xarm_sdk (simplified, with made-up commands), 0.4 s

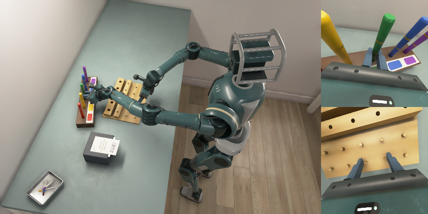R 533 104 26, 33 10 -94, 30 -95 1, 67. L 801 293 74, 87 14 -48, 16 -99 0, 14. Base. Camera 41 945 1219, 23 -56 -80, -88 -47 7
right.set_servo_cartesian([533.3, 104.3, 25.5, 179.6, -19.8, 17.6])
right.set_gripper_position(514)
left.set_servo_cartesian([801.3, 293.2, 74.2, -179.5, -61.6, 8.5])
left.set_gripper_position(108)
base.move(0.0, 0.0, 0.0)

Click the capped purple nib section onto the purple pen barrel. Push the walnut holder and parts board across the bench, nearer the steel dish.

right.set_gripper_position(692)
left.set_servo_cartesian([803.1, 293.9, 72.2, -179.5, -61.6, 9.0])
left.set_gripper_position(339)
base.move(-0.1, 0.1, 0.0)
